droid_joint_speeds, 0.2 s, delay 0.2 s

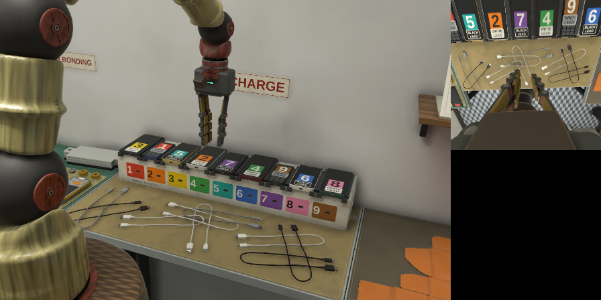R joints 16 13 20 95 0 52 -8, 572 -152 258, 0 0 -100, -14 -99 0, 25. Torso joints 268. Base. Camera -448 -409 682, 89 20 -40, 23 -97 3

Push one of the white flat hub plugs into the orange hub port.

[-0.15, 0.06, 0.14, 0.06, 0.07, -0.36, -1.04, 0.79, 0.000, 0.000, 0.000, 0.00]
